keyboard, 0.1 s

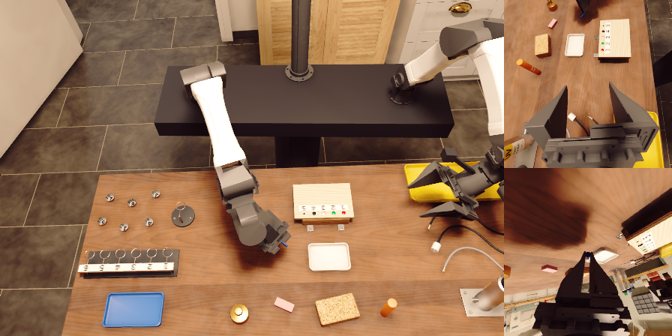R -5 962 419, 54 81 -22, 71 -31 63, 9. L 318 863 462, -70 71 -13, -13 5 99, 75. Camera 1008, -6 83 55, 100 7 0

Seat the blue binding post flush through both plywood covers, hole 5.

R> d4 r7 w4 i5 e6 l3 x9 L> x1
